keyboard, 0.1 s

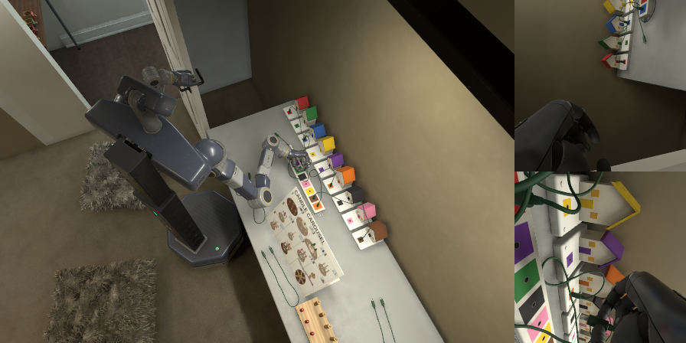R 202 1492 745, 41 53 -74, 88 -2 47, 1, tips 18 34 107, 19 56 108, 6 45 63, -10 43 56, -22 42 51. L -381 1253 1128, 5 77 64, -100 0 7, 12, tips 18 -28 106, 18 -65 107, 7 -44 75, -10 -41 66, -21 -39 59. Base. Camera 1607, -3 89 45, 100 3 0

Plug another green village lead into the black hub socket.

R> x1
